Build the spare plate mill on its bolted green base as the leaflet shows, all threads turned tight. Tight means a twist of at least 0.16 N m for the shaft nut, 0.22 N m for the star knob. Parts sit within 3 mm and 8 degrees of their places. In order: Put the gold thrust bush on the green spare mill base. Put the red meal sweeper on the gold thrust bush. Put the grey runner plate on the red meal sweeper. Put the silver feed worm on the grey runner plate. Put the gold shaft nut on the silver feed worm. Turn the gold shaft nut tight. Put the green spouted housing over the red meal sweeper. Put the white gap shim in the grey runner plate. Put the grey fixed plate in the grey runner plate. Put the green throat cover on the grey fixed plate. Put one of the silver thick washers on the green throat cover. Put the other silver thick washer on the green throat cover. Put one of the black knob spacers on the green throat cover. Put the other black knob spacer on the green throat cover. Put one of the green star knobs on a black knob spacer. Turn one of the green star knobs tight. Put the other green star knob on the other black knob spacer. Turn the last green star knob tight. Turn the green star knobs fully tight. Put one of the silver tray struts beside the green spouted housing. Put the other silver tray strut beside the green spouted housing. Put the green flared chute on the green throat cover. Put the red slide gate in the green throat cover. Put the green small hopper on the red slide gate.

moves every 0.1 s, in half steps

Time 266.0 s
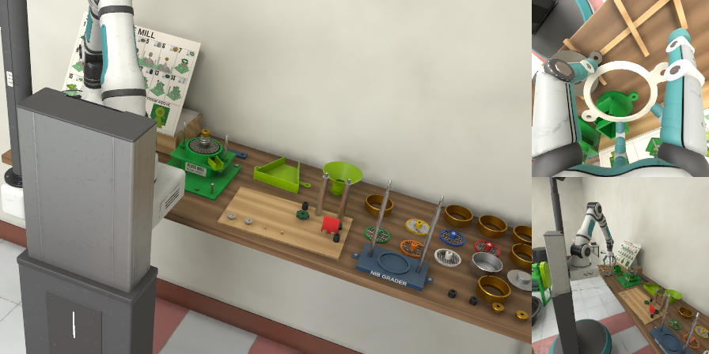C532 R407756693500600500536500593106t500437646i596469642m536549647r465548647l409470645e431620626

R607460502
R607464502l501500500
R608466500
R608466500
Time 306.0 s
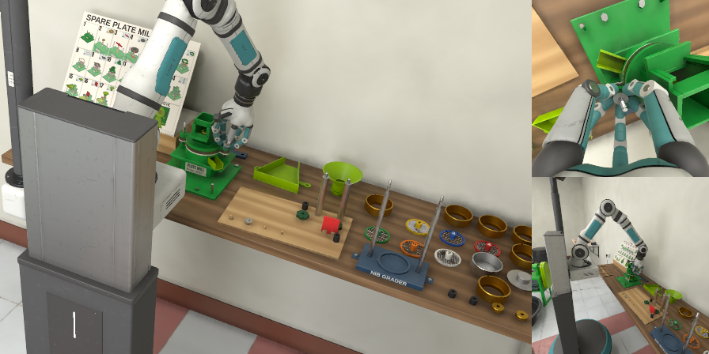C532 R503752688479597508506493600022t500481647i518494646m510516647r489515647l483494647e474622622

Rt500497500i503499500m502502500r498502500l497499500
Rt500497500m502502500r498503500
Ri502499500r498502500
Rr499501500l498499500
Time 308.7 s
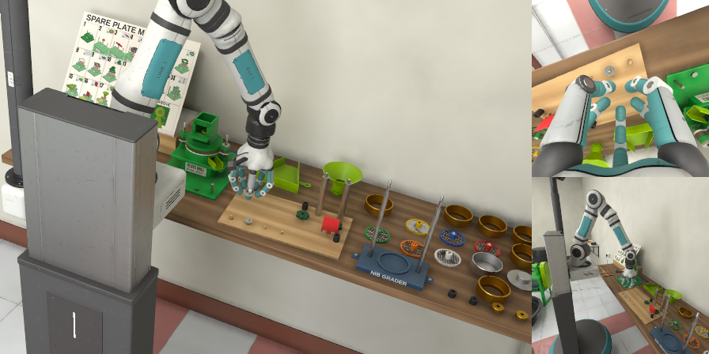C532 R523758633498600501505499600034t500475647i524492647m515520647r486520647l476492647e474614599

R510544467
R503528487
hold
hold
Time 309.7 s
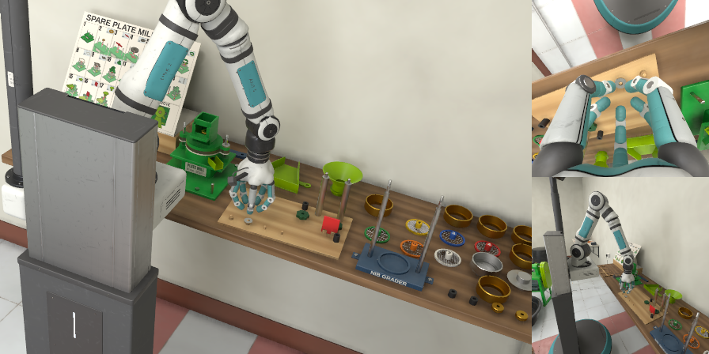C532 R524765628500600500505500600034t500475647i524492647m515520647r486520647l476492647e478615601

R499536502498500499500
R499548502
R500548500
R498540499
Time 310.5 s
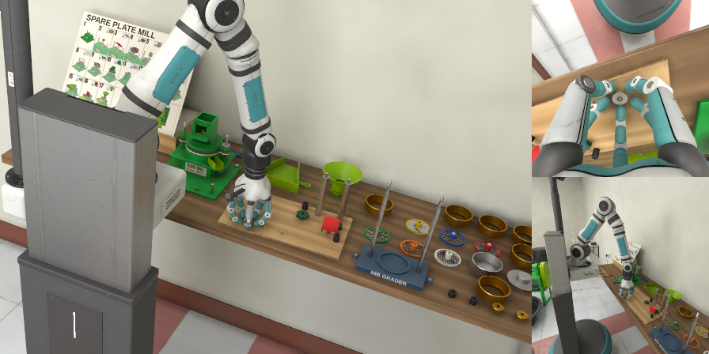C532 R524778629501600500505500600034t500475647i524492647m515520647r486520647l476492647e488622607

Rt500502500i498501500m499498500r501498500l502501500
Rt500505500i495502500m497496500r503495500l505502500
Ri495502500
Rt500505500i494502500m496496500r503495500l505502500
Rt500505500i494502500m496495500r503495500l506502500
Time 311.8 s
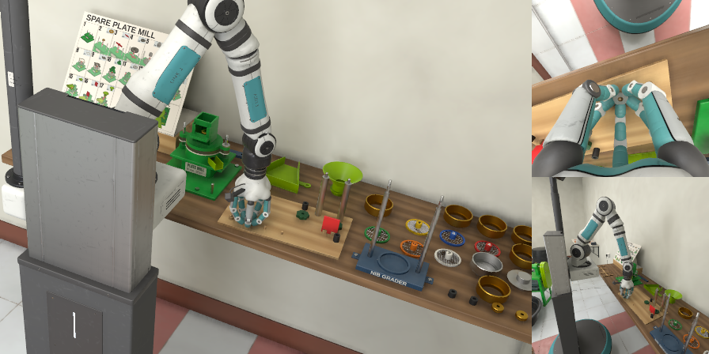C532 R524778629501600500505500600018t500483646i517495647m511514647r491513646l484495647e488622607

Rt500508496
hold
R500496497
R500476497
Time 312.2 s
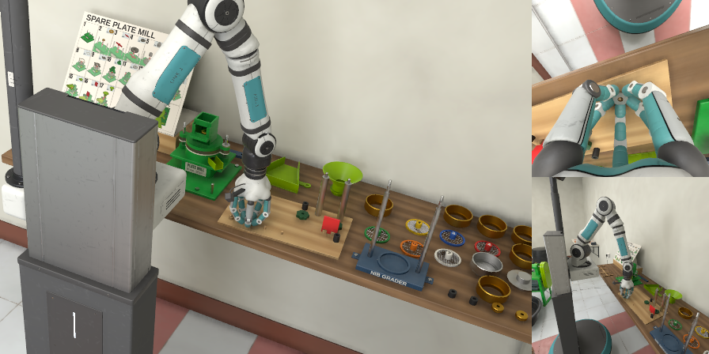C532 R524778628501600500505500600018t500483646i516496647m511514647r490513647l484494647e488622607

R497454503
R483444520500506500500
R466444539498512499500
R454442560500514497500
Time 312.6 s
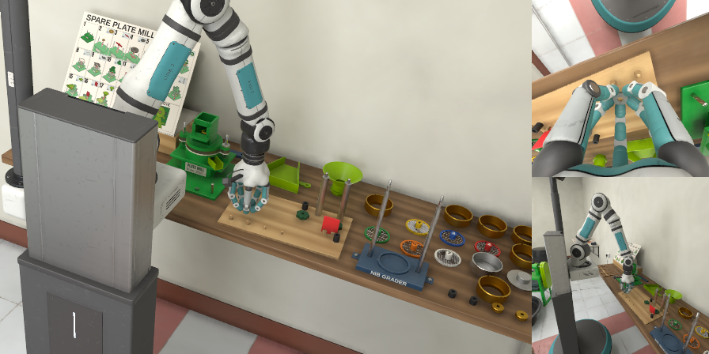C532 R521767633501600499509500600018t500483646i516496647m511514647r490513647l484494647e478616604

R446440572500516497500i486502492m491491493
R442440574500518497500
R442440574500520497500
R443438575500520497500
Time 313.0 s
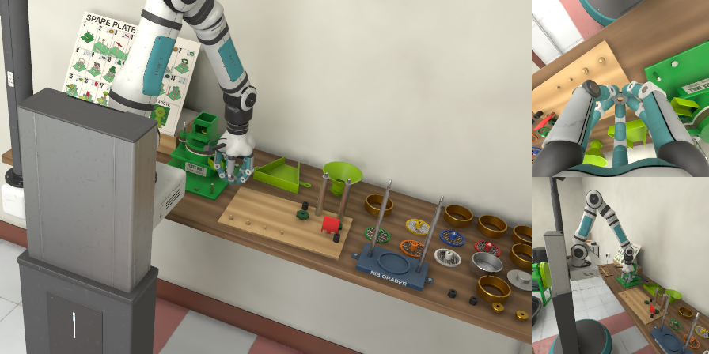C532 R509754648504600498522501598018t500483646i516495647m510514646r490513647l483494647e464612602

R444438578500520497500
R442438577501520498500
R443440575501518498500
R443438575503518497500
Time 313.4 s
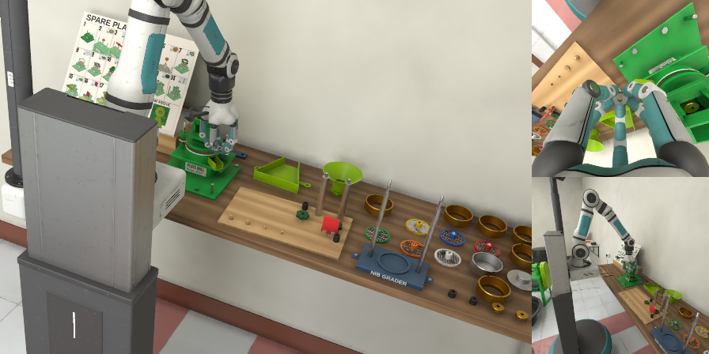C532 R497741665507600497536500593017t500483646i516495647m510514646r490513647l483494647e457610601

R443440575501518496500
R442444577500520497500
R439454580501520498500
R437474583503522497500
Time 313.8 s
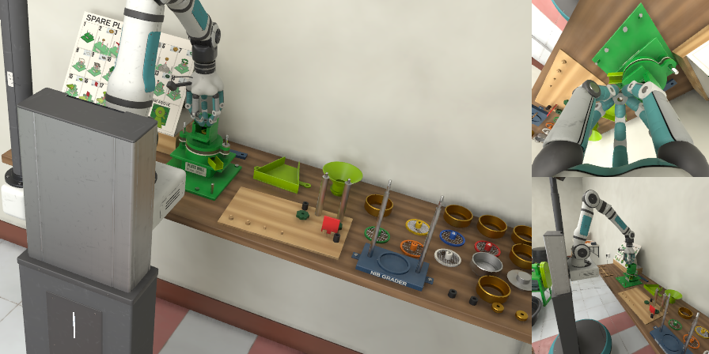C532 R484730682510599496549498587017t500483646i516495647m510514646r490513647l483494647e453610604

R437496586501522496500i486501493m492491494l513506493
R442522577501520496500
R452542565503516497500
R470548538503510500500
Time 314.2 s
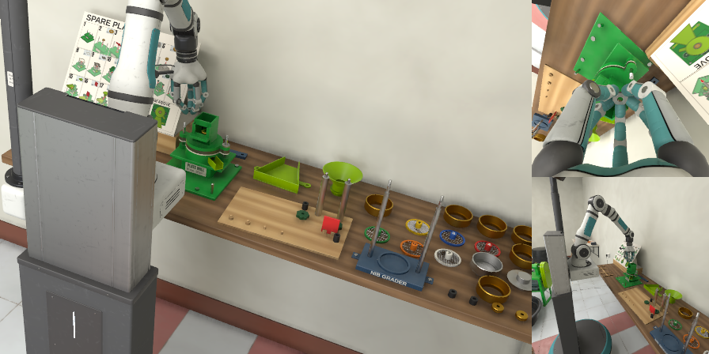C532 R472733699513599495561496579018t500483646i516495647m510514646r490513647l483495647e452615618

R487546515
R497540503i486502493l513503493
R501534498
R501520496
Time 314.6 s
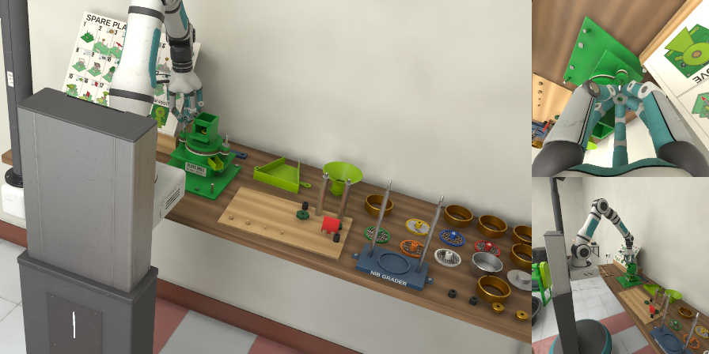C532 R470743702512599495562496578018t500483646i516495647m510514646r490513647l483495647e452618624

hold
hold
R501496498
R501498498
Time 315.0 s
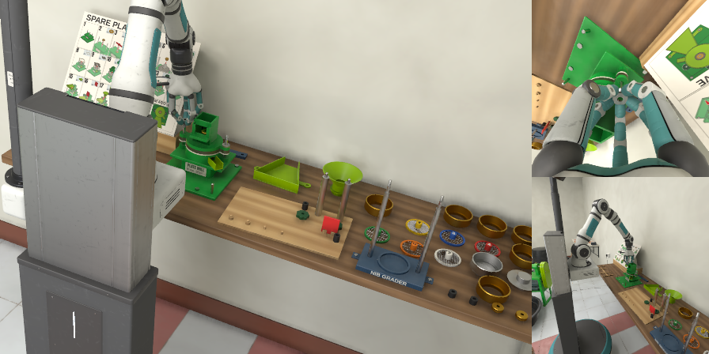C532 R470744701512599496562496578018t500483646i516495647m510514646r490513647l483494647e452618624

R500502497500502497500
R498504496498502496500
R500504497
R503502497
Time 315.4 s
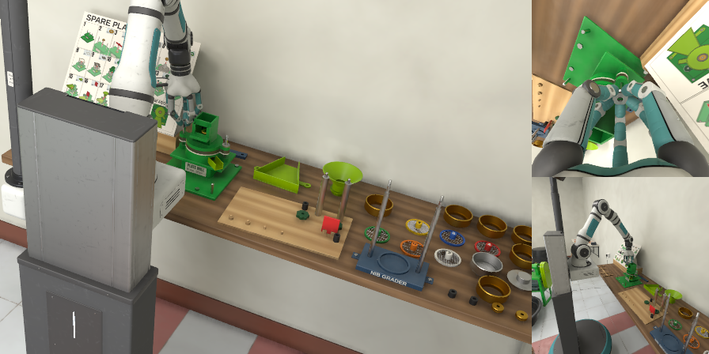C532 R470745701514599495563495578018t500483646i516495647m510514646r490513647l483494647e452619625

R507502498
R507502498
R501502498
R500504497
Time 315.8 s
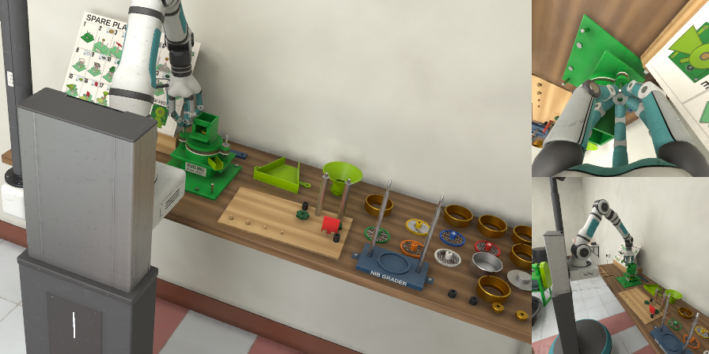C532 R470745701514599495563495578018t500483646i516495647m510514646r490513646l483494647e452619626

R500504497
hold
hold
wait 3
R503496497
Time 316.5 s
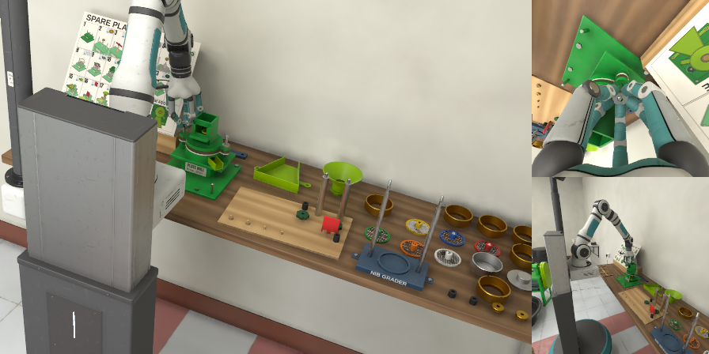C532 R470746701514599495563495578018t500483646i516495647m510514646r490513646l483494647e452619626

Ri486503493m493492495
hold
Ri486503492l513505492
hold
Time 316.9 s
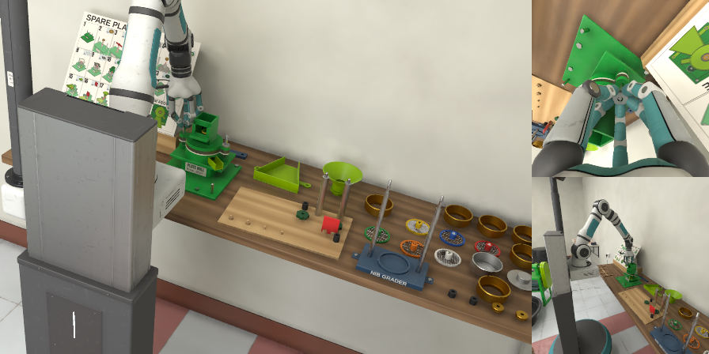C532 R470746701514599495563495578018t500483646i516495647m510514647r490513646l484495647e452619626

R500502497498500496500
R500508497497500492500
R500516497496498489500
R500520497497498492500
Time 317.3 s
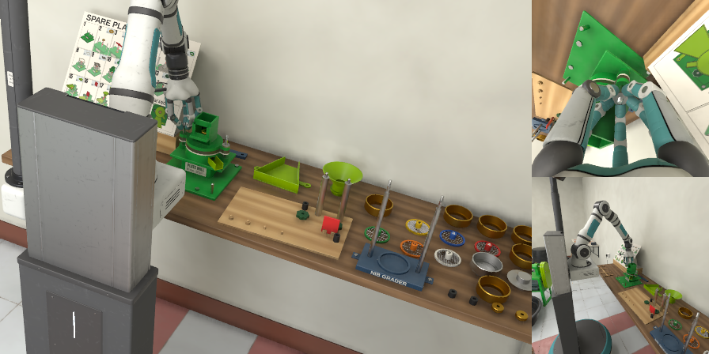C532 R470748701520598493562494578018t500483646i516495647m510514647r491513646l483495646e451620628

R500520497498500493500
R503518497
R503514497t500504498i493501496m496495497r503495497l507502497
Rt500501500i499500500m499500500r500500501l500500501
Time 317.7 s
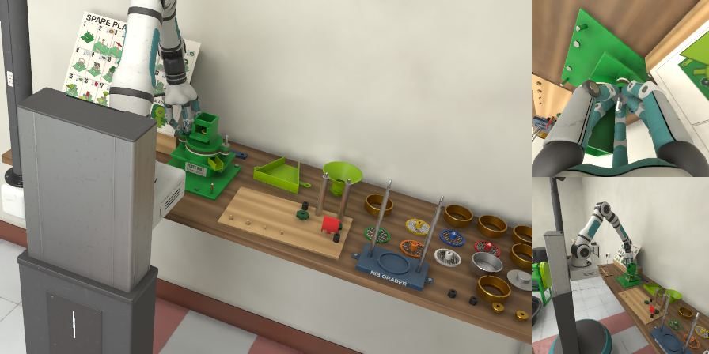C532 R470752701522597492562493578018t500482646i516495646m510514647r490513647l483495647e450622631

Rt500499500i501500501m500501500r500501500l499500500
Rm501501500
Rt500499500i502499501r500500499l500500499
Rt500499499m501501499r500501499l499500499
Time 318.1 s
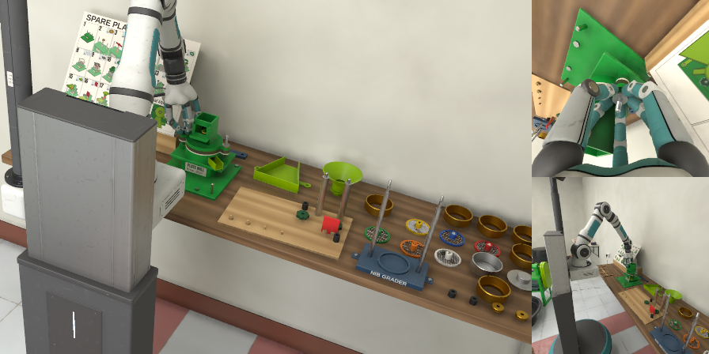C532 R470751701522597492562493578022t500481647i516495646m511515647r489515647l481494647e450622631

Rt500497499i505498500m502502499r498502499l498499499
Rt500497499i506498500m502502500r498503499l497499499
Rt500498500i506498501r499502500l498499500
Rt500500501i505499502
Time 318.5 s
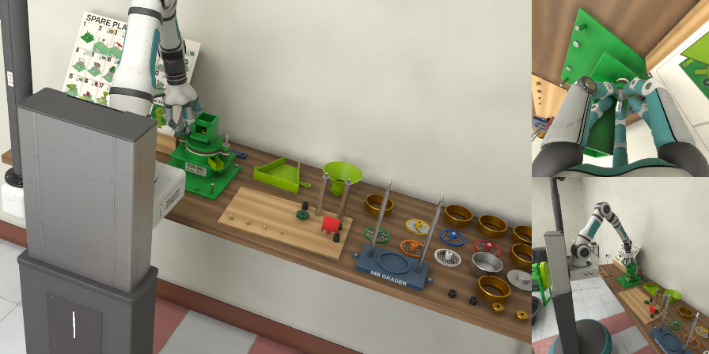C532 R470752701522597492562493578027t500478646i521493646m513517646r488517646l479493646e450622631

Ri501500501
Rt500501500i499501500
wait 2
R494476500i499500500l500501500
R489452504
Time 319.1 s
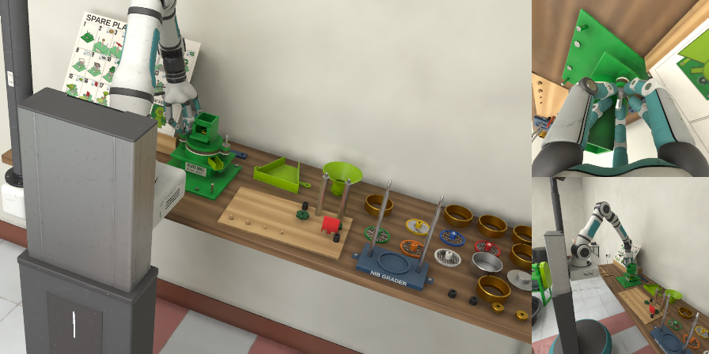C532 R470749702522597492562493578026t500479646i521494647m513517647r488517646l479493646e450622630

R490428502i500499500m500501500r499500500
R501416496500498500500t500499500
R520408489499494502500r499501500l500499500
R542412478496490502500
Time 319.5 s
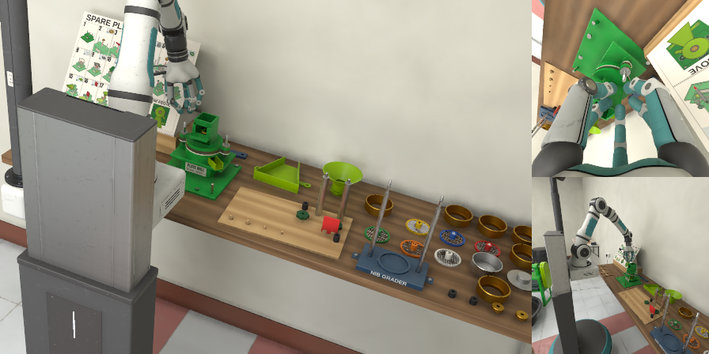C532 R471731700522597492560493580028t500478646i521493647m513518647r487517646l479494646e450616621

R570434468495484503500
R590462456492478503500
R600484451492474503500
R601494450492474503500
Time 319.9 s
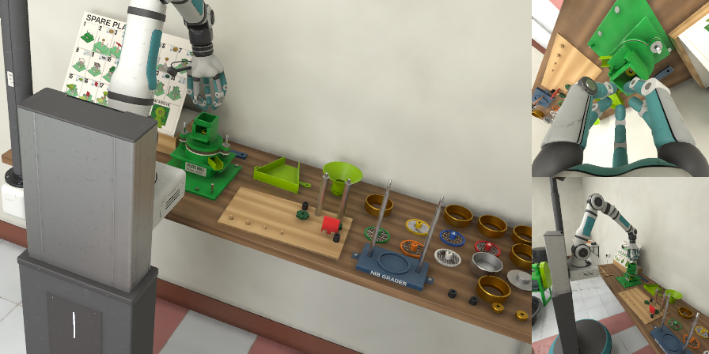C532 R490724691520598491546499589028t500478646i521493647m513518647r487518646l479493646e454613612

R600506448495474503500
R598516450495474503500
R598524450492476503500
R600526451492476503500
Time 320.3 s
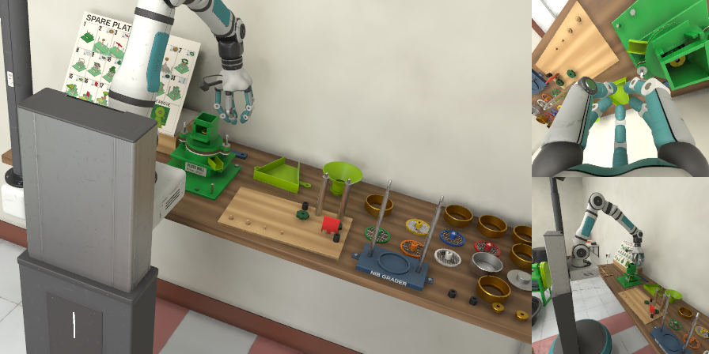C532 R511728681518598489529505596028t500478646i521493647m513518647r487518646l479493646e460613610

R599526453495474503500
R597526452495474503500
R597526452493474502500
R597526452493474502500
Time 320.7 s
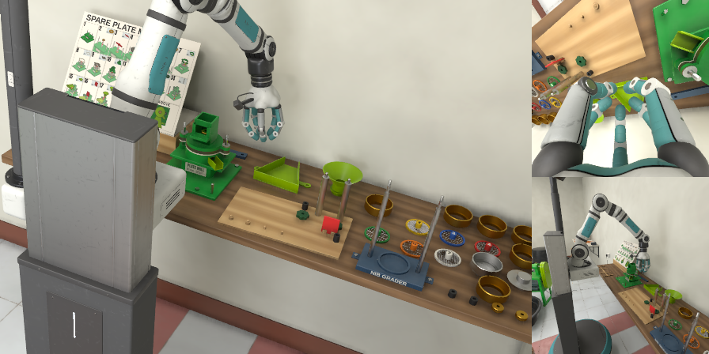C532 R532734671517598488509510599028t500478646i521493647m513518647r487518646l479493646e468615611

R597526452495476503500
R596526450495476503500
R597526452495474503500
R596528453495474503500
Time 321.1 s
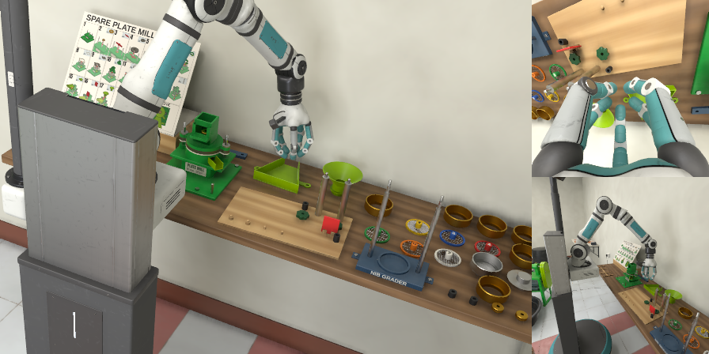C532 R552740661516598488491514599028t500478646i521493647m513518647r487518646l479493646e479619613

R585532457495478503500
R568538464495482503500
R544546477497488500500
R520552489498494499500
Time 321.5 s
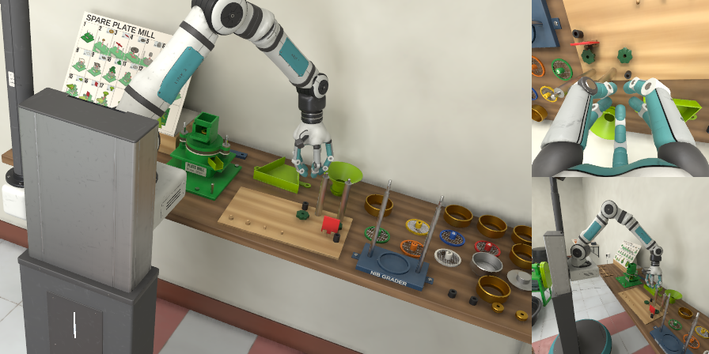C532 R565749654515598487479516596028t500478646i521493647m513518647r487518646l479493646e490626614

R504556495
R498556499
R498552499
R498544499
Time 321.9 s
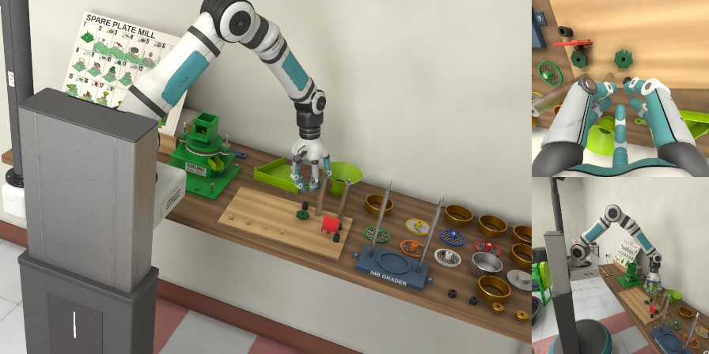C532 R566761654516598486479517596028t500478646i521493647m513518647r487518646l479493646e495631618

R498526499
hold
hold
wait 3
R497498500
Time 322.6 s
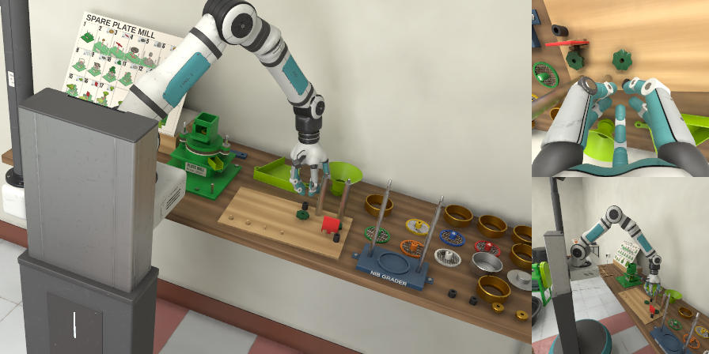C532 R566764654516598486479517596028t500478646i521493647m513518647r487518646l479493646e496632619

hold
hold
hold
R497516497
R496536499
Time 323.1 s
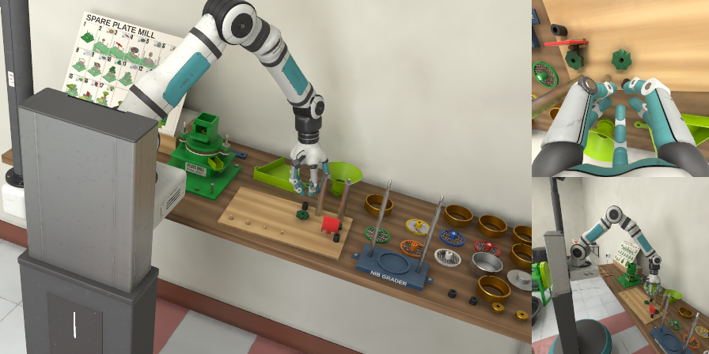C532 R565765654516598486479517596028t500478646i521493647m513518647r487518646l479493646e496633619

R496548499500498500500
R498548499
R498538499
R498526499
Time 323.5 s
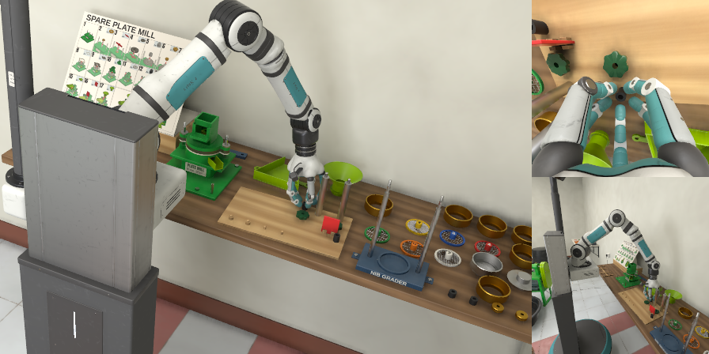C532 R565775654516598486478517596028t500478646i521493647m513518647r487518646l479493646e500638622

R498512499
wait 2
Rt500501500i498501499m499499500r501499500l501501500
Rt500504500i495502500m497496500r503496500l504502500
hold
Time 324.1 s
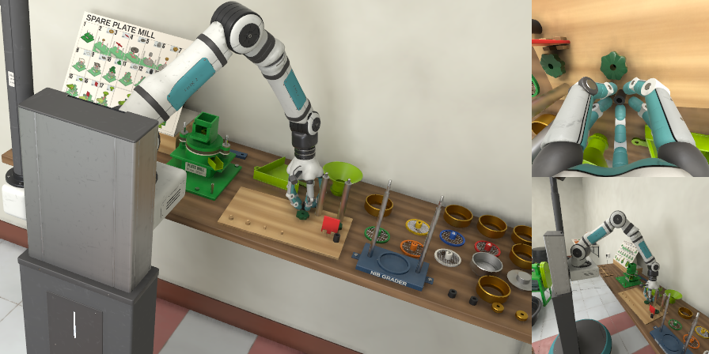C532 R565777654516598486478517596026t500479646i519493647m512517647r488517646l480494646e501639622

Rt500504500i495502500m497496500r503496500l504501500
Rt500504500i495502500m497496500r503496500l505501500
Rt500504500i495502500m497496500r503496500l505501500
Rt500504501i495502500m497495500r503496500l505501500
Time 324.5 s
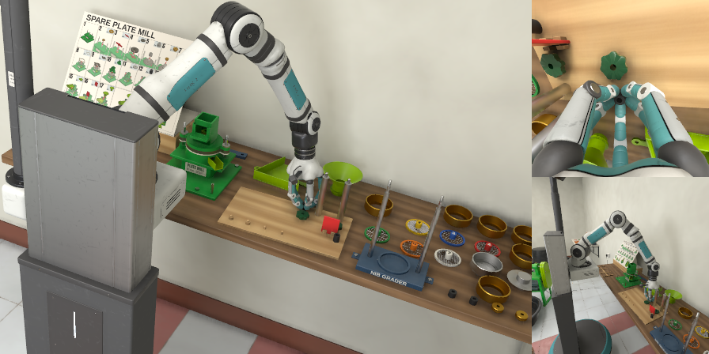C532 R565776654516598486478517596016t500484646i515495647m509513647r491513647l484495647e501639622

Rt500501500i497501499m499498499r501499499l502501499
Rt500504497i492502495m495494495r504494496l508503495
Rt500508494i487504491m492489491r508490492l513504491
Rt500510493i484505489m490487490r509487490l516505490
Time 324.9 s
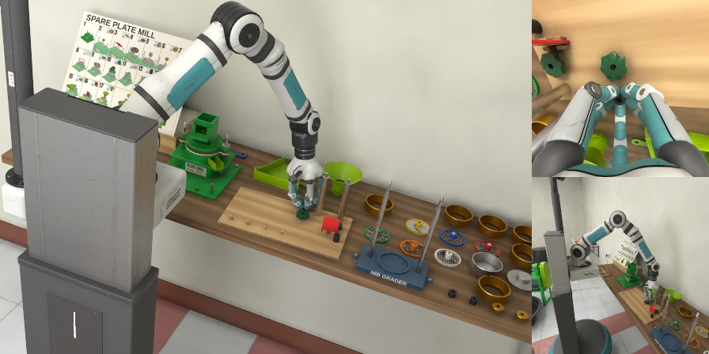C532 R565777654516598486478517596013t500485646i513496647m508512647r491512646l485495646e501639622

Rt500509495r509488491
Ri485504491
hold
hold
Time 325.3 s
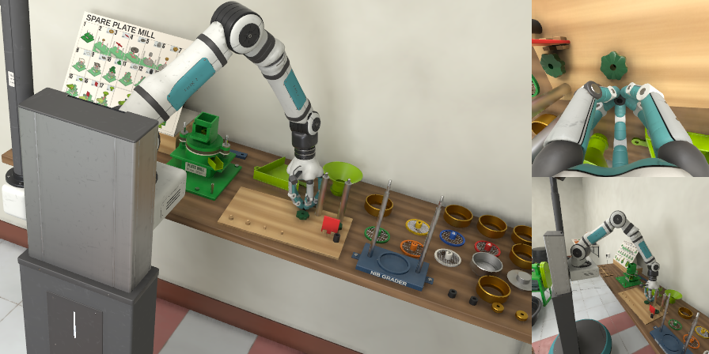C532 R565777654516598486478517596012t500486645i513496646m508511646r492511646l486495646e501639622

R498478499l514505492
R497454500502504501500
R489426504503512500500
R477412509506526500500
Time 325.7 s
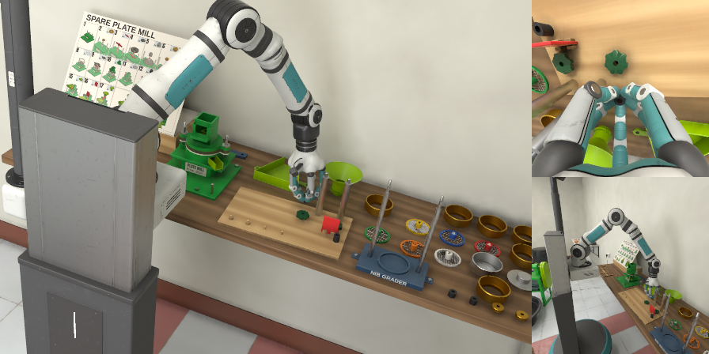C532 R564768655515598487482516597012t500486645i513496646m508511646r492511646l486495646e497634620

R456416520511554499500
R439434532516578500500
R426454537516594500500
R424466540516600500500
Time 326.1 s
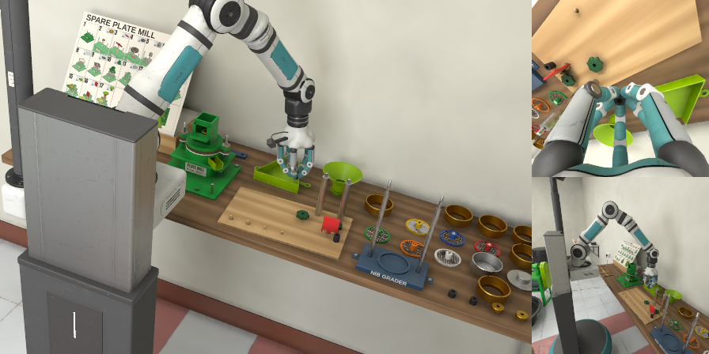C532 R553754661510599490532506594012t500486645i513496646m508511646r492511646l486495646e487625617

R421472540514602502500
R421472540515602505500
R422474539512602505500
R424474540510602506500
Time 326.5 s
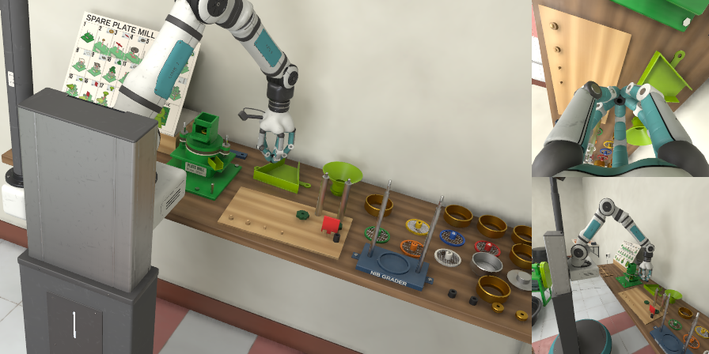C532 R536748670503600495588500547012t500486645i513496646m508511646r492511646l486495646e479621616

R421474540508602507500
R422472539505602510500i484503491r509489492
R422472539504604511500
R424472540502604513500
